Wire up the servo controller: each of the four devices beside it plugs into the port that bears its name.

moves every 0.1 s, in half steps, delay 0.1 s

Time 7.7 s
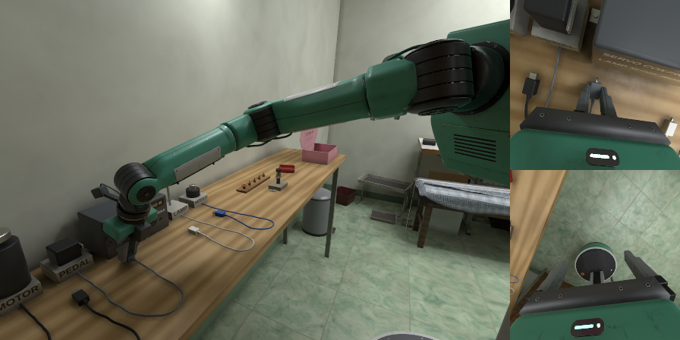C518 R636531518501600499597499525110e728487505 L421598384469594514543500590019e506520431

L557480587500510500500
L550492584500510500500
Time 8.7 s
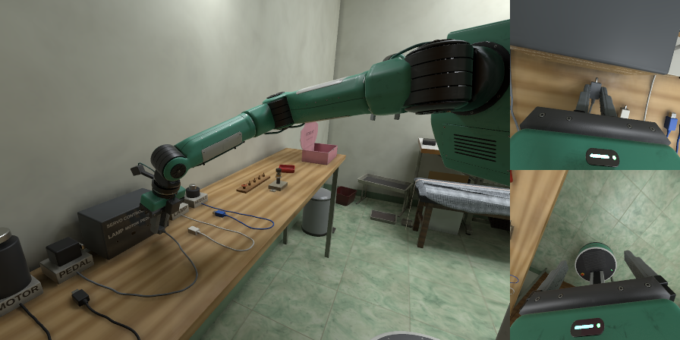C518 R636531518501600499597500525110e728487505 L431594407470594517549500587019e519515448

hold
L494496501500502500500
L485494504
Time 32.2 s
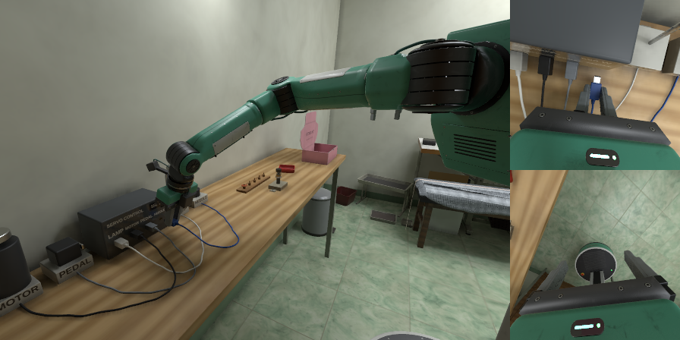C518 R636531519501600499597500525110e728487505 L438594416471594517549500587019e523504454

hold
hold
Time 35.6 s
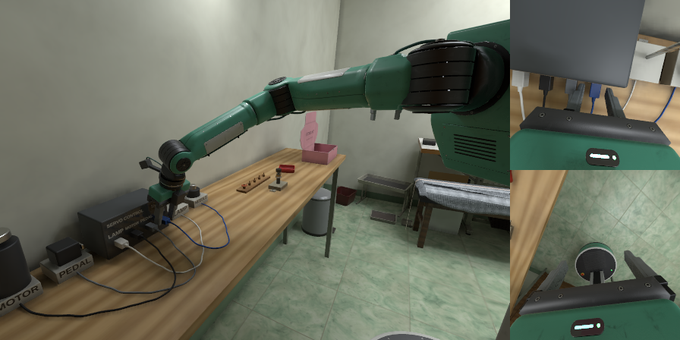C518 R636531519501600499597500525110e728487505 L432593419470594517550500587040e521504452

L536430478
L548426472
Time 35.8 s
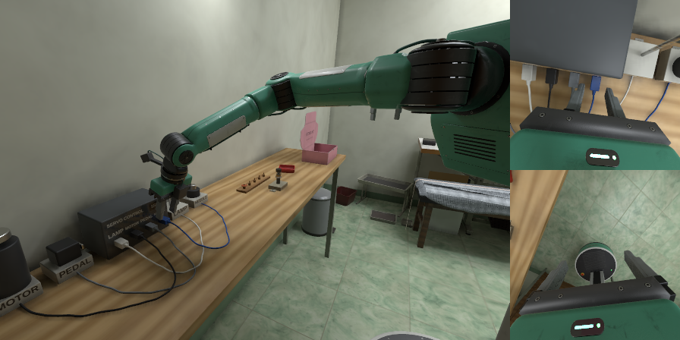C518 R636531519501600499597500525110e728487505 L435586417470594517550500587040e522501453

L556430470
L558436467
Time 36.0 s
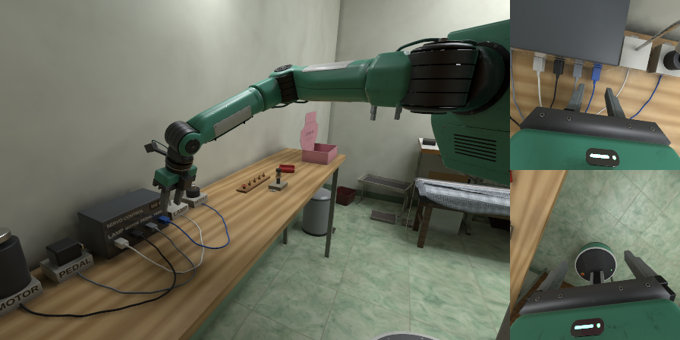C518 R637531518501600499597500525110e728487505 L440579414470594517550500587040e524495455

L558446467
L552456470
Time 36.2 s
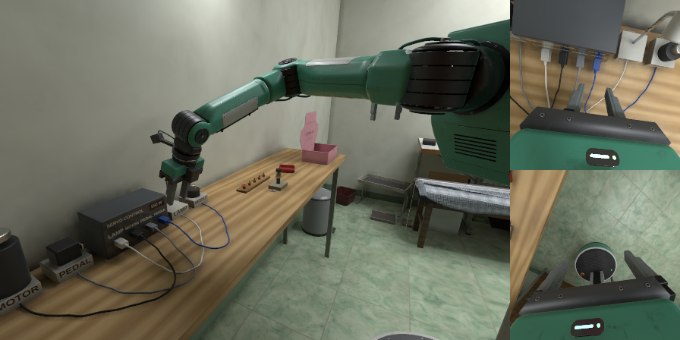C518 R637531519501600499597500525110e728487505 L446572411470594517550500587040e527490457

L542468477
L526480486
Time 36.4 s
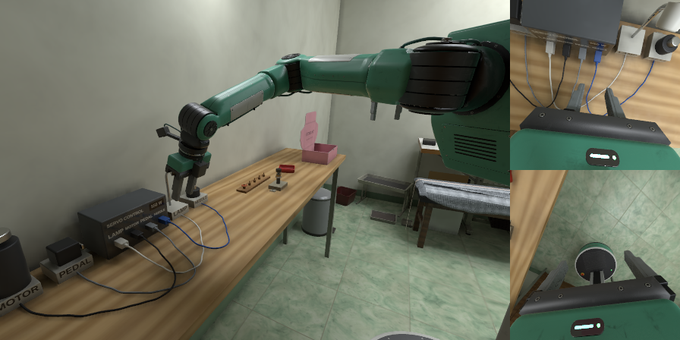C518 R636531518501600499597500525110e728487505 L451568408470594517550500587040e529487458

L512492493
hold
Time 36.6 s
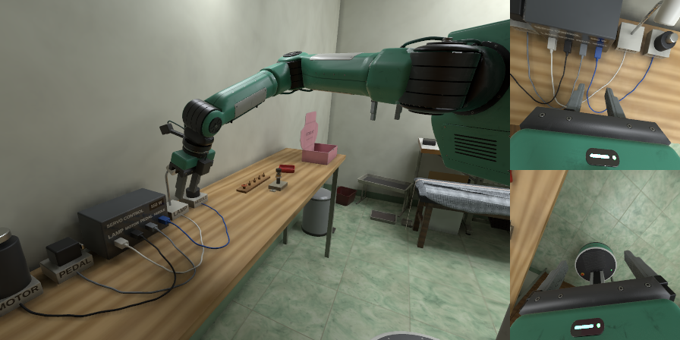C518 R637531518501600499597500525110e728487505 L453567407470594517550500587040e530485459

hold
hold
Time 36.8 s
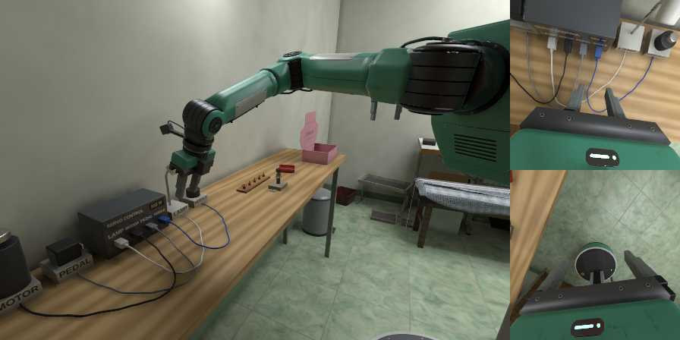C518 R636531519501600499597500525110e728487505 L453567407470594517550500587040e530485459

hold
hold
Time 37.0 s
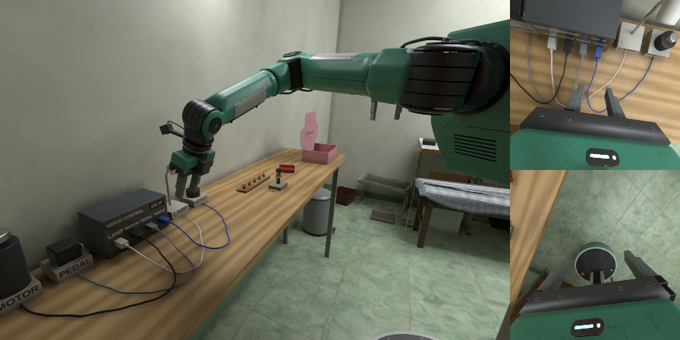C518 R636531519501600499597500525110e728487505 L453567407470594517550500587040e530485459

hold
hold
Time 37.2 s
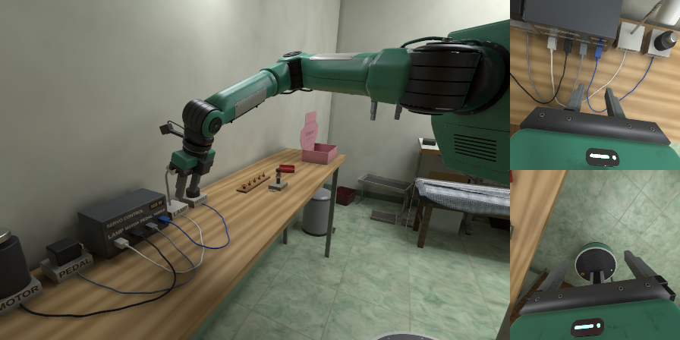C518 R636531519501600499597500525110e728487505 L453567407470594517550500587040e530485459

hold
hold
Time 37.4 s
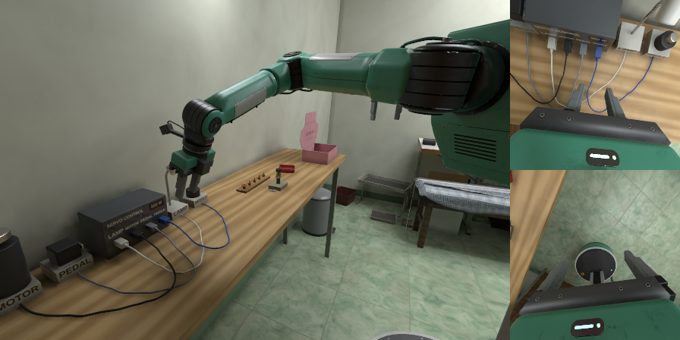C518 R636531519501600499597500525110e728487505 L453567407470594517550500587040e530485459

done
